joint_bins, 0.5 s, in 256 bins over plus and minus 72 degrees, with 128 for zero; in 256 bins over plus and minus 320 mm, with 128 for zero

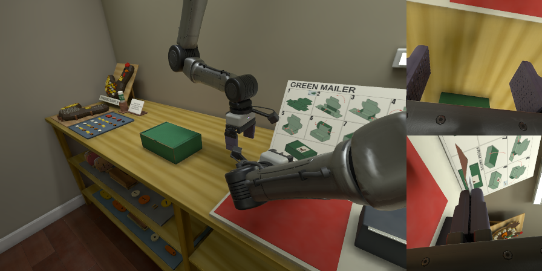R joints -35 26 -71 83 -114 -77 36, -10 -111 155, 96 14 -24, 23 3 97, 0. L joints -6 32 -88 116 -5 -84 15, 12 86 140, 0 0 -100, -96 -27 0, 94. Torso joints 751. Base. Camera -411 -368 478, 47 76 -45, 83 -55 -7

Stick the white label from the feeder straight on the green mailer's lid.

128 116 128 123 129 128 121 0 128 128 128 128 128 128 128 255 128 128 128 128
